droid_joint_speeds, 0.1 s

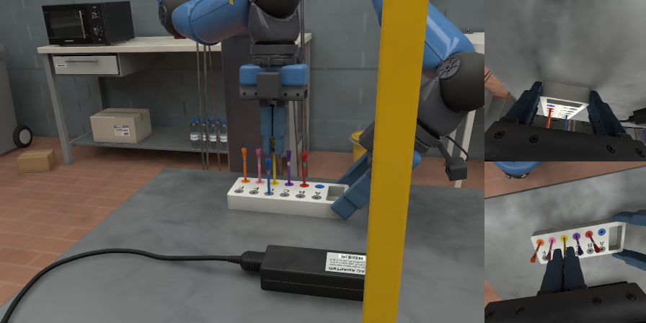R joints -28 16 87 -5 -98 46, 500 -11 89, 10 -4 -99, 32 95 0, 7. L joints 1 34 36 37 -86 -118, 553 89 22, -21 -60 -77, 94 -33 0, 70. Torso joints 804. Camera 1131 -83 312, -93 3 -36, 5 100 -5

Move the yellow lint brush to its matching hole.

[0.01, 0.00, -0.06, 0.00, 0.06, -0.01, 1.00, 0.00, 0.00, -0.01, 0.00, 0.00, 0.00, 0.40, 0.000]
